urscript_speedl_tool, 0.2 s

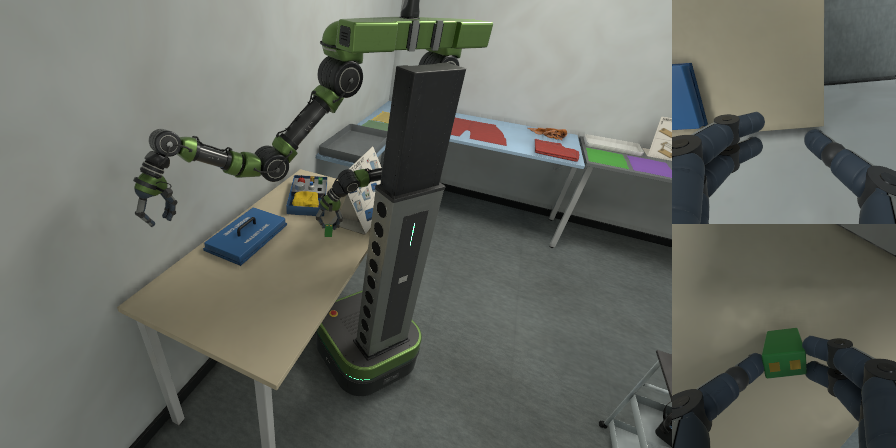R 20 930 1366, 0 100 0, 100 0 6, 30, tips 0 -23 145, 12 23 146, -12 24 147. L -505 650 950, 0 100 0, -58 0 -81, 33, tips 0 25 146, 12 -24 146, -12 -25 147. Base. Camera 1014, 3 56 83, 100 -6 0

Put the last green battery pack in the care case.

speedl(in_tool([-0.003, -0.029, -0.150, 0.00, 0.00, 0.09]), a=5) # right
rq_move(225) # right
set_thumb([0.000, 0.000, 0.000]) # right
set_index([0.000, 0.000, 0.000]) # right
set_middle([0.000, 0.000, 0.000]) # right
speedl(in_tool([0.000, 0.000, 0.000, 0.00, 0.00, 0.00]), a=5) # left
rq_move(189) # left
set_thumb([0.000, 0.000, 0.000]) # left
set_index([0.000, 0.000, 0.000]) # left
set_middle([0.000, 0.000, 0.000]) # left
set_base([0.000, 0.000, 0.00])
